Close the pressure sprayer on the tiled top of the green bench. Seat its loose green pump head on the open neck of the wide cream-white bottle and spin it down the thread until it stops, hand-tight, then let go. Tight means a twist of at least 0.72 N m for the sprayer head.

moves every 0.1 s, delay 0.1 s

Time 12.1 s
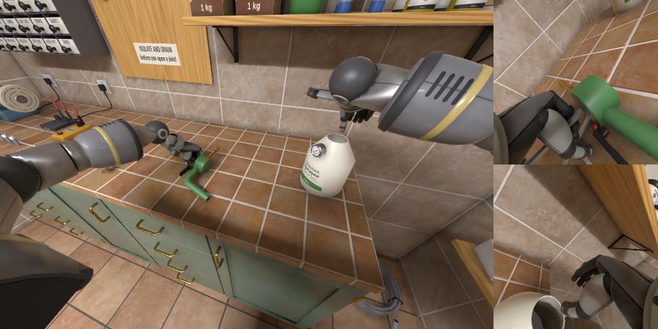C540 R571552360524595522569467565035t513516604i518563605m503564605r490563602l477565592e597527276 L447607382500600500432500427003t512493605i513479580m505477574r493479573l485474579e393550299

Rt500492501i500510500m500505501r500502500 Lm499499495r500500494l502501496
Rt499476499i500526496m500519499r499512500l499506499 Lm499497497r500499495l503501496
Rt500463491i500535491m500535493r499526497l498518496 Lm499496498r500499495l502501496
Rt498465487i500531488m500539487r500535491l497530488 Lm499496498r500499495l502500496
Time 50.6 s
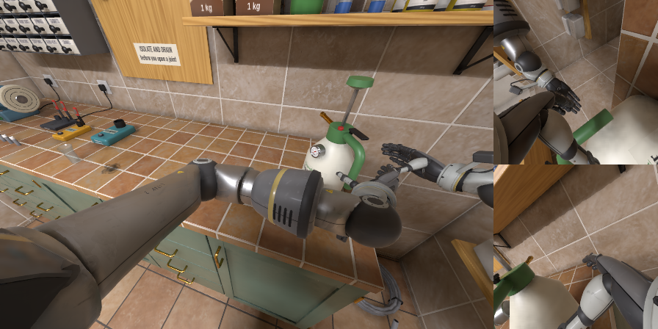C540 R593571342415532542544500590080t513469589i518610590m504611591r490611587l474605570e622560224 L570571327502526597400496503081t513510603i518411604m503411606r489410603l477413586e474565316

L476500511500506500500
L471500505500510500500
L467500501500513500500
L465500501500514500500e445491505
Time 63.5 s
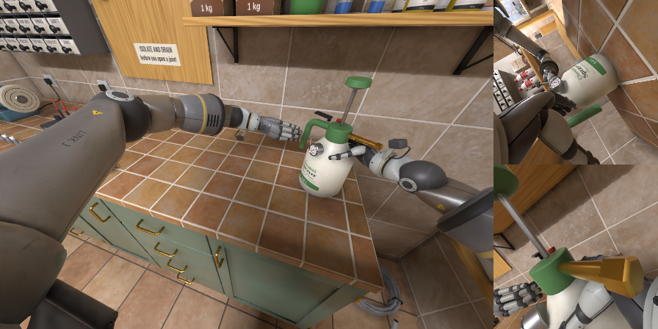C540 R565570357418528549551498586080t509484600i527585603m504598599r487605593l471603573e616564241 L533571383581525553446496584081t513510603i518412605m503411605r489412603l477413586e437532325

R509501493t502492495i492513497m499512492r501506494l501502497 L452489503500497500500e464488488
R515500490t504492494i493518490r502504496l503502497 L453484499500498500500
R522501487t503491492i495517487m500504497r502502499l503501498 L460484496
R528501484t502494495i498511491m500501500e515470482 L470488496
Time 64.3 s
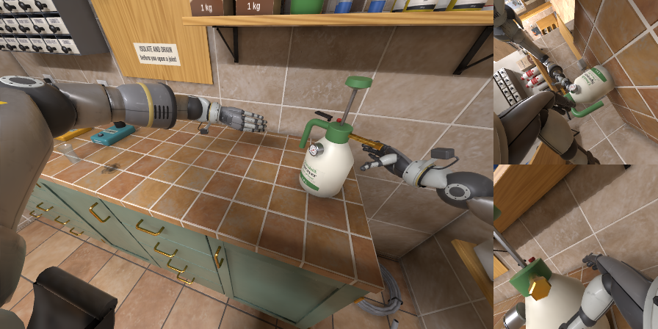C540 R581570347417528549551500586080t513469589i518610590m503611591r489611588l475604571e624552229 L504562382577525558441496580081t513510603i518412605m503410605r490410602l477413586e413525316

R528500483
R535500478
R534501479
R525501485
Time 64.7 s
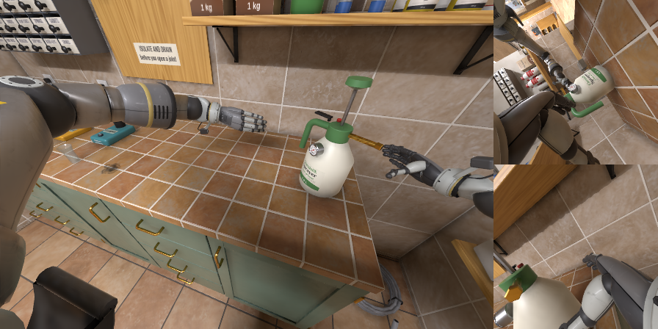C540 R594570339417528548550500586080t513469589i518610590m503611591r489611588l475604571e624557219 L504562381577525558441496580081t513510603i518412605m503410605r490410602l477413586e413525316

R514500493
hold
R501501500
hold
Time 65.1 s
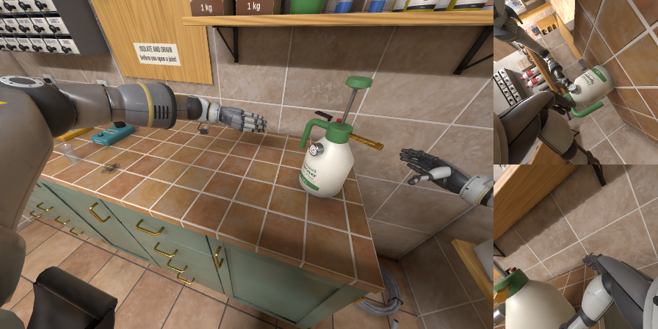C540 R601570335417528548550500586080t513469589i518610590m503611591r489611588l475604571e624558215 L504562382577525558441496580081t513510603i518412605m503410605r490410602l477413586e413525316

hold
hold
hold
hold
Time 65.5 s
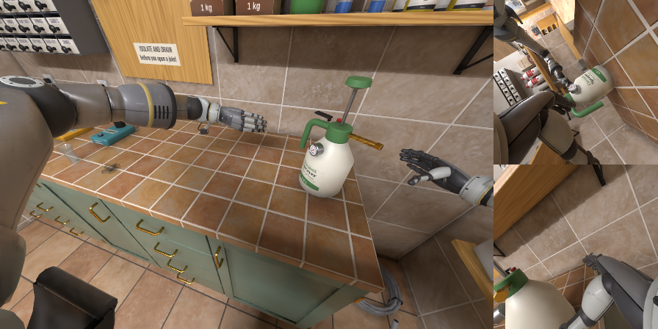C540 R601570335417528548550500586080t513469589i518610590m503611591r489611588l475604571e624558215 L504562382577525558441496580081t513510603i518412605m503410605r490410602l477413586e413525316

R500501500
hold
R500501500
hold
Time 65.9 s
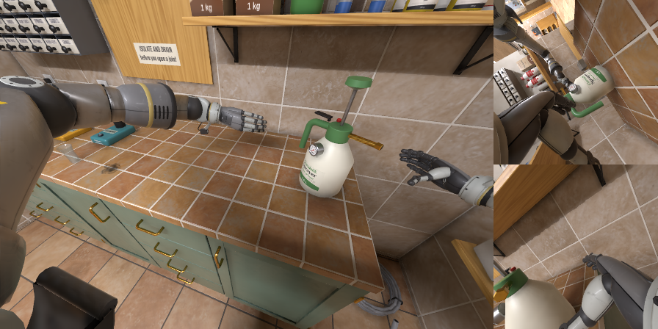C540 R601570335417528548550500586080t513469589i518610590m503611591r489611588l475604571e624558215 L504562382577525558441496580081t513510603i518412605m503410605r490410602l477413586e413525316

hold
hold
hold
hold
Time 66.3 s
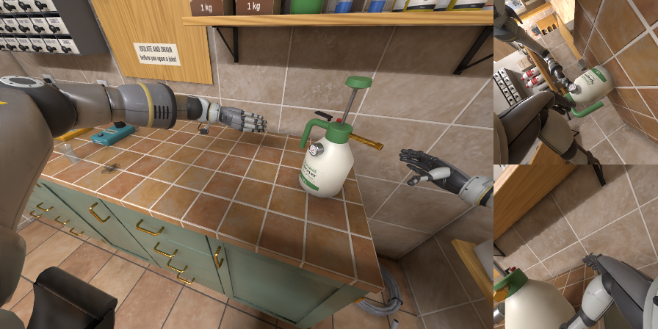C540 R601570335417528548550500586080t513469589i518610590m503611591r489611588l475604571e624558215 L504562382577525558441496580081t513510603i518412605m503410605r490410602l477413586e413525316

hold
hold
hold
hold
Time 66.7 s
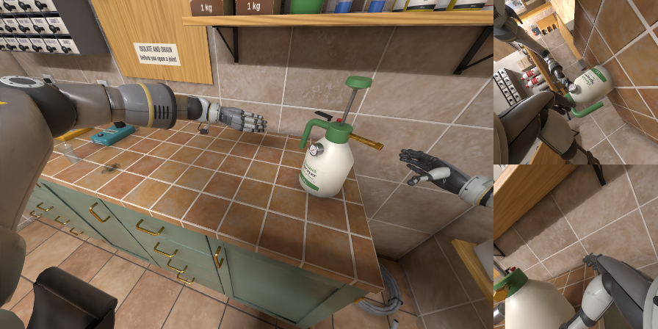C540 R601570335417528548550500586080t513469589i518610590m503611591r489611588l475604571e624558215 L504562382577525558441496580081t513510603i518412605m503410605r490410602l477413586e413525316

hold
hold
hold
hold
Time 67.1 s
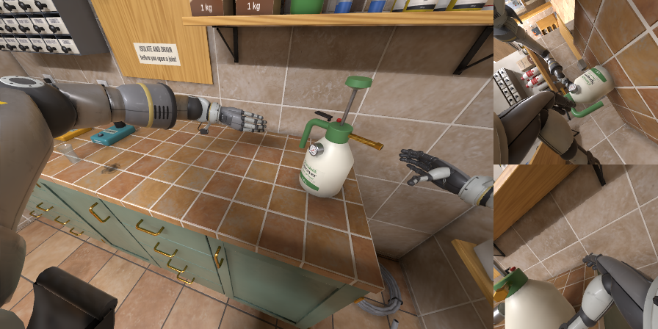C540 R601570335417528548550500586080t513469589i518610590m503611591r489611588l475604571e624558215 L504562382577525558441496580081t513510603i518412605m503410605r490410602l477413586e413525316

hold
hold
hold
hold
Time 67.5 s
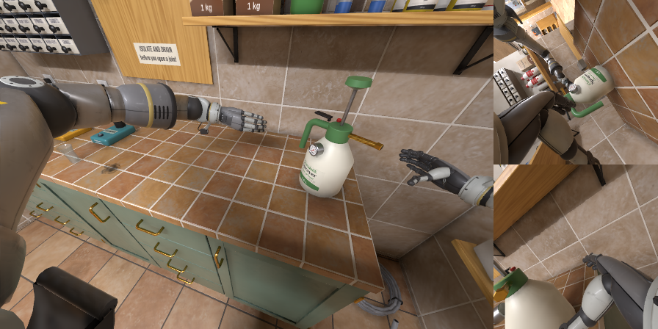C540 R601570335417528548550500586080t513469589i518610590m503611591r489611588l475604571e624558215 L504562382577525558441496580081t513510603i518412605m503410605r490410602l477413586e413525316

hold
hold
hold
hold
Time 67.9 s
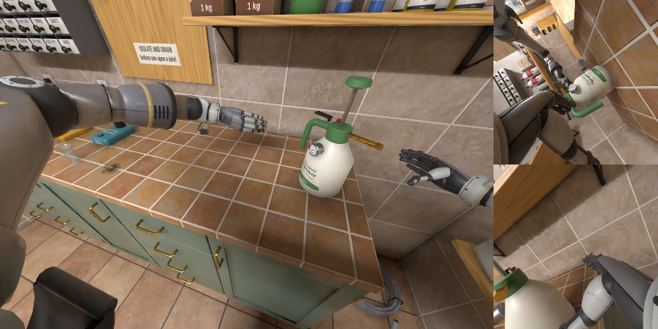C540 R601570335417528548550500586080t513469589i518610590m503611591r489611588l475604571e624558215 L504562382577525558441496580081t513510603i518412605m503410605r490410602l477413586e413525316

hold
hold
hold
hold
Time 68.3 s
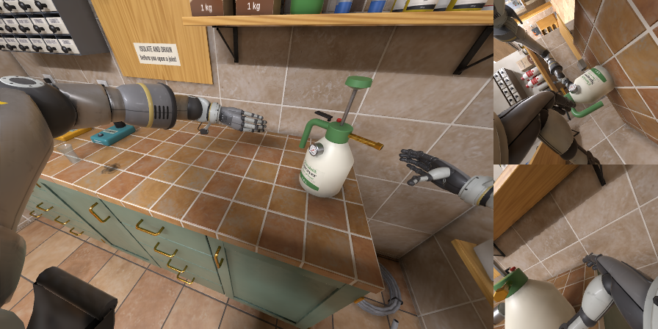C540 R601570335417528548550500586080t513469589i518610590m503611591r489611588l475604571e624558215 L504562382577525558441496580081t513510603i518412605m503410605r490410602l477413586e413525316

hold
hold
hold
hold
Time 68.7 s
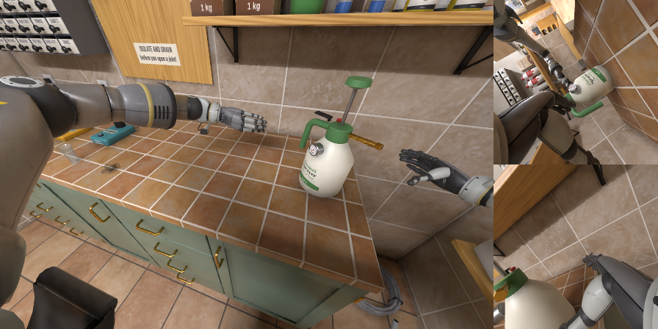C540 R601570335417528548550500586080t513469589i518610590m503611591r489611588l475604571e624558215 L504562382577525558441496580081t513510603i518412605m503410605r490410602l477413586e413525316

done
